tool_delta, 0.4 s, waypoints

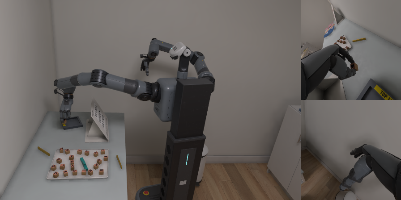R 12 628 1856, 0 100 0, -32 0 95, 96, tips 17 -13 122, 29 106 123, 6 107 125, -18 107 121. L -486 854 1431, 0 100 0, -9 0 100, 7, tips 16 -30 123, 25 -62 125, 6 -45 63, -14 -43 57. Base. Camera 959, 4 42 91, 100 -8 0

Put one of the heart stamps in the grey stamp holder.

R500500500500500500500 L515618502500501586493t503490498i499509496m500500500r500501500 B500500500
